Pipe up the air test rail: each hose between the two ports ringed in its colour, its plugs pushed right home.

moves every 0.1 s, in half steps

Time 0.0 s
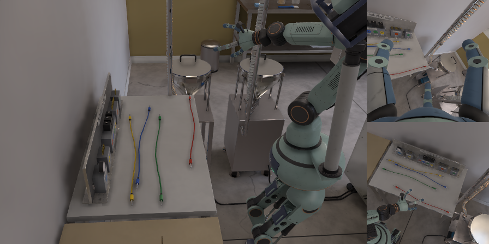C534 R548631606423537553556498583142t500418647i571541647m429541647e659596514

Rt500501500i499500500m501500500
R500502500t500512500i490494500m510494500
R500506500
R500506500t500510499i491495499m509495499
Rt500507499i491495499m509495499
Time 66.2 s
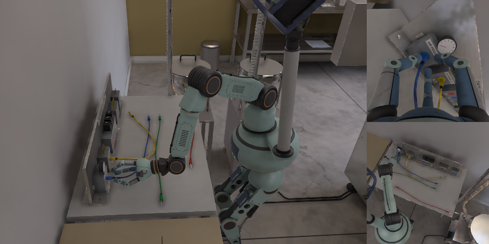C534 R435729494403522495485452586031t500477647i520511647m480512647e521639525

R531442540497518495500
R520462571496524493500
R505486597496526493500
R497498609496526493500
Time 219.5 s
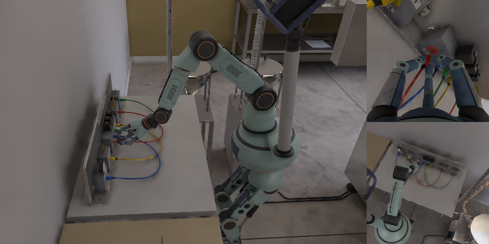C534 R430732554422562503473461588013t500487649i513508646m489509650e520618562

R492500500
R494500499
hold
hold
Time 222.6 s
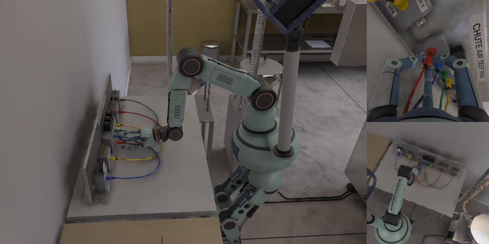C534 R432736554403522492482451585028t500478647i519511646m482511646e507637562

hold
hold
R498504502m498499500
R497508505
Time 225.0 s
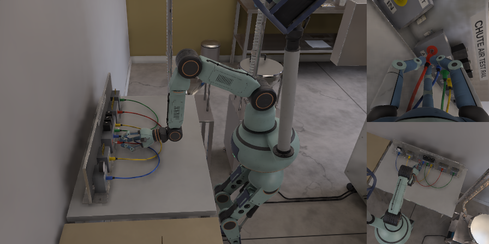C534 R431737555403521492483451586010t500487646i511507646m489506648e506638563

R499492496502504489500
R499490494501506487500
R497492495500506490500
R493496495501502494500
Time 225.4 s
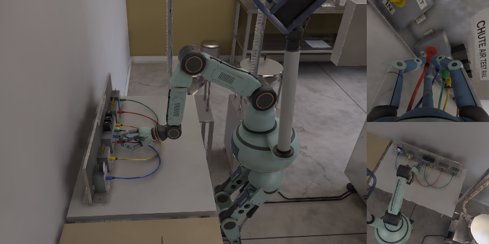C534 R431735554404529497482452586010t500487646i511507646m489506648e509633561

R491498498
R494498499
hold
hold
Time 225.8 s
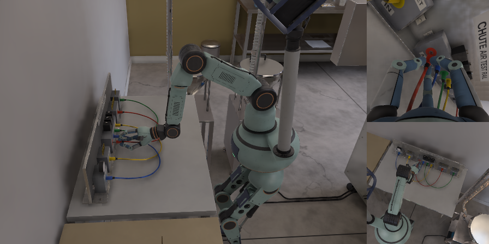C534 R430735554405530497482452586009t500488645i511507646m489506648e510632561

hold
Rt500508497i488492493m517491490
R496500501t500519489i475484481m530483477
Rt500527481i466479468m539478463
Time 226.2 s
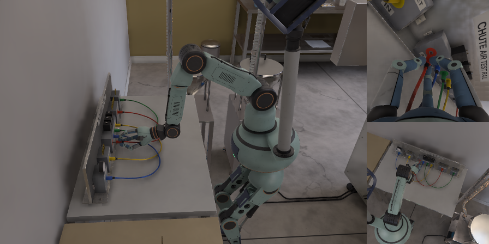C534 R430735554405530496482452586009t500487646i510506646m489506648e510632561

Rt500528481
R496502499
R494502499
R492502500
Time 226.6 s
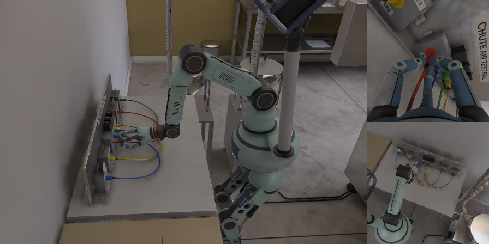C534 R430735554405530497482452586008t500488645i509506645m489505648e510632561

R487502499
R485502499
R487500499
R489500498
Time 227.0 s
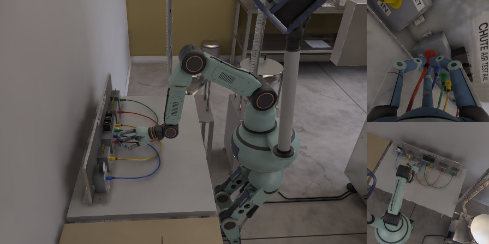C534 R428735554405530497482452586008t500488645i509506645m489505647e509633561

hold
hold
hold
R485500499
R479500498
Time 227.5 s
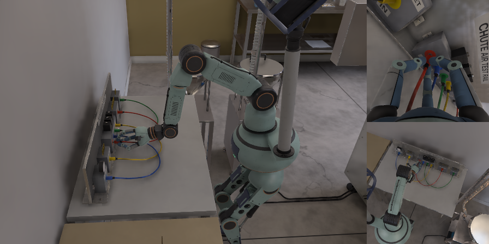C534 R427735554405530497482452586008t500488645i509506645m489505647e509633561

R477500499
R475500499
R477500499
R479500498
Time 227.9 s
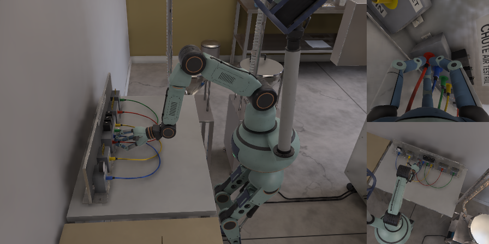C534 R425735554405530497482452586008t500488645i509506645m489505647e509633561

R477500499
hold
Ri468481471
hold
R479500498m539480465
R485500499t500519488i477486482m530485476
R490500500t500503497i495496496m510497492
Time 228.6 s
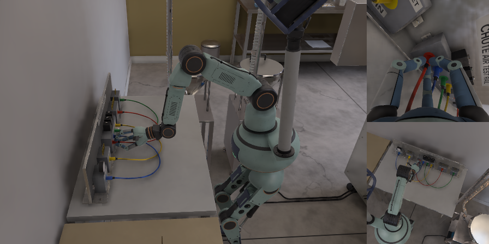C534 R425735554405530496482452586008t500487645i509506644m488505647e509633561

R494500499t500491501i509505502m494506499
R498500498t500490501i512506502m491507499
R500500500t500490502i513507503m491508500
Rt500496501i507504502m492506501
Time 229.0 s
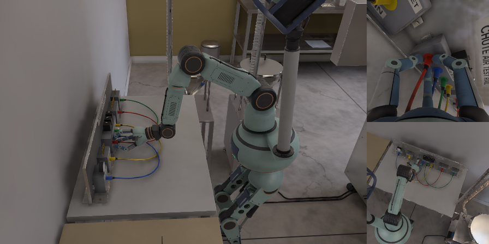C534 R424735553405530496482452586027t500477646i519511646m483510646e509633561

Ri502501500m493505501
Ri499500500
hold
hold
